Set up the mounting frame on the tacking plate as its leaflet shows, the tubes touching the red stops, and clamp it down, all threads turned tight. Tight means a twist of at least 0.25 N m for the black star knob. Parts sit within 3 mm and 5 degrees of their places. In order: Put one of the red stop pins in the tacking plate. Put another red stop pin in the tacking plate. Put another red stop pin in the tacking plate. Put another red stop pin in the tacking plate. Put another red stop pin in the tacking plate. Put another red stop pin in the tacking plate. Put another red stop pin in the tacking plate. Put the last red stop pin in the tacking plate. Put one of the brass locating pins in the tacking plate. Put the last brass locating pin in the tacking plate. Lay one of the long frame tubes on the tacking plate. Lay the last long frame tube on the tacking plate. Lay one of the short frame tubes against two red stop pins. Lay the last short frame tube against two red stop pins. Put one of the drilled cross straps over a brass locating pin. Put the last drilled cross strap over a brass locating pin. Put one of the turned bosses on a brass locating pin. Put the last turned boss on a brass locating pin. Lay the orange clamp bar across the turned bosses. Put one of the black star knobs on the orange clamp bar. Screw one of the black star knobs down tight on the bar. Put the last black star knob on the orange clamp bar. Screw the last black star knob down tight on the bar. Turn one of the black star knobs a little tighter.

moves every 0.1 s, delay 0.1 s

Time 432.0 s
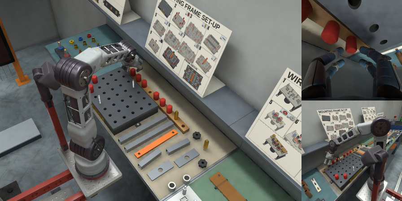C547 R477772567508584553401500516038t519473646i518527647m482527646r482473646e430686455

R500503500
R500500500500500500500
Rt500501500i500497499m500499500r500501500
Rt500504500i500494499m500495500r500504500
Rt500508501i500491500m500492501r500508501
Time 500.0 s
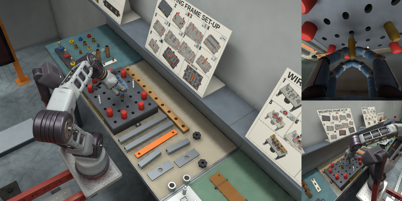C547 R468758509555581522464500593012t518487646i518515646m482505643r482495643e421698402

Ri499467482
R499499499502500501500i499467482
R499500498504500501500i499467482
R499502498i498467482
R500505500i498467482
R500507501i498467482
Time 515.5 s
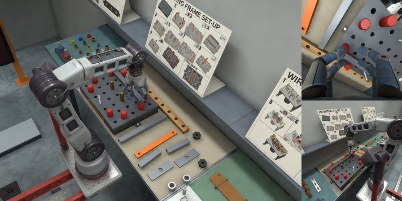C547 R485757495500600501405499530032t518476647i518524646m482524647r482476647e410688437

R508507475499520500500
R508507475500520500500
R508507475500519500500
R507507476499519499500
R507510479499520499500
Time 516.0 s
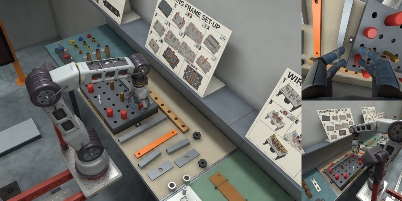C547 R490761481500600501422499563031t518476647i518524646m482524647r482476647e405689439

R506513482499519499500
R505518484500514500500
R504523486500508500500
R503527490500504500500
R502526495
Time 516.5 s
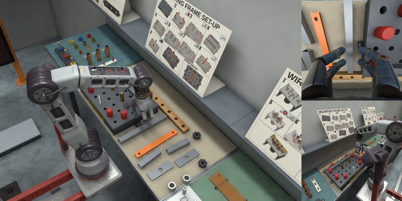C547 R493769472500600501443500582031t518476647i518524646m482524647r482476647e404689442

R501517498
hold
hold
hold
R500506500
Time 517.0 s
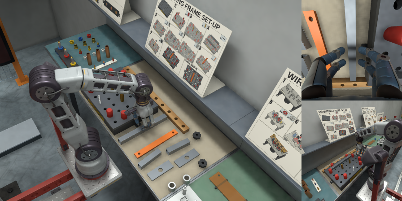C547 R493777470501600501444500583031t518476647i518524646m482524647r482476647e406688443

R500512500499500500500
R500515500
R500514500
R500511500
R500507500
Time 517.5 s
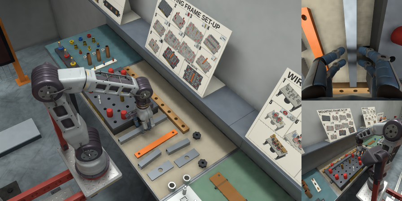C547 R493783470500600500444500583031t518476647i518524646m482524647r482476647e408688444

hold
R500501500
Rt500502500i500499500m500498500r500502500
Rt500505500i500496500m500495500r500505500
Rt500505500i500496500r500505500
Rt500505500i500496500m500495500r500505500
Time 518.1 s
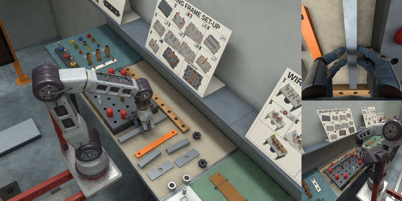C547 R493784470501600500444500583028t518478647i518522646m482522647r482478647e408688444

Rt500505500i500496500m500499500r500505500
Rt500501500i500500501r500505500
Rt500507497i500491497m500489496r500510496
Rt500519491i500473487m500471487r500526487
Rt500530484i500459476m500458476r500539476
Rt500531482i500457473m500456472r500541473
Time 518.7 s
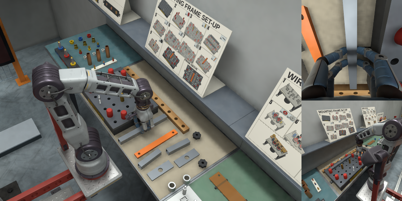C547 R493784470501600500444500583019t518483646i518518646m482518646r482484646e408688444

Ri500458474m500457473
hold
Rt500530483
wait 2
R500488500
R500474500
R500459500
R500450501
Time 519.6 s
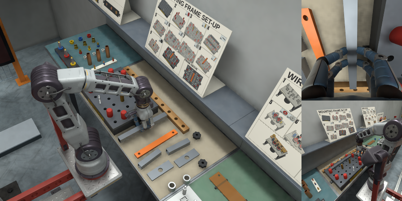C547 R493779470501600500444500583018t518484646i518518646m482518646r482484646e406688443

R496451504
R492459507500499500500
R489472509500493500500
R488482510500486500500
R486490511500482500500
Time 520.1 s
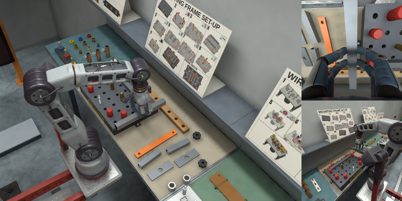C547 R490758473501600500440501580018t518484646i518518646m482518646r482484646e401690440

R484492513500480500500
R481495515500480501500
R480497516500480501500
R479498516501480500500
R479498516501480500500
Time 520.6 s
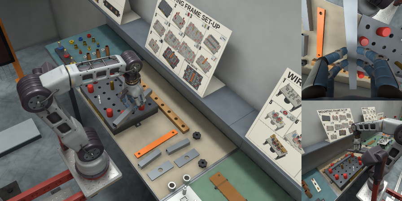C547 R481754480501600500416501555018t518484646i518518646m482518646r482484646e398691433

R479498517500481501500
R479498517500481501500
R479498517501480500500
R479498516501480500500
R480497516500481501500
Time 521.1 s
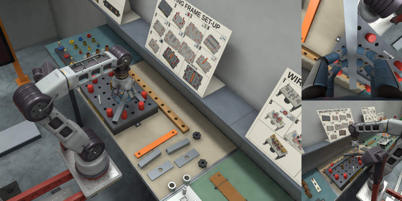C547 R470754489501600500402501521018t518484646i518518646m482518646r482484646e399693424

R480497517500481501500
R479498517501480500500
R479498517501480500500
R479498517500480501500
R479498517500481501500
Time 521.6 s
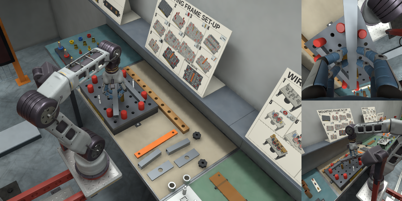C547 R458753497501600501401501485018t518484646i518518646m482518646r482484646e406693417

R479498516500481500500
R480498516501481500500
R483502514501481501500
R486506512500483501500
R490513508500490501500
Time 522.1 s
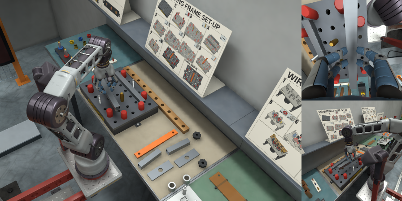C547 R447753506501600501413501451018t518484646i518518646m482518646r482484646e415692416

R493517505
R497512502500499500500
R499504501
hold
hold
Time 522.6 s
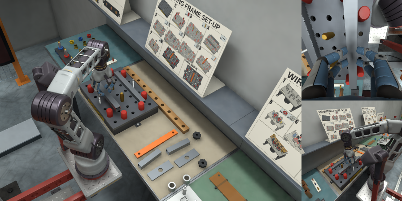C547 R444760508500600501418501443018t518484646i518518646m482518646r482484646e418691417

R500507500500500501500
R500515500
R500521499500500501500
R500522499
R500518499
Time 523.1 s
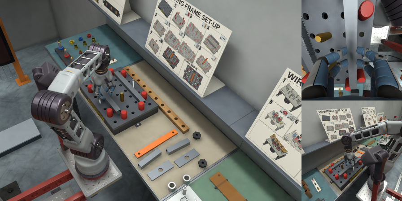C547 R444767508499600501418499443018t518484646i518518646m482518646r482484646e417691418

R499511499
R498504499
R497501498
hold
hold
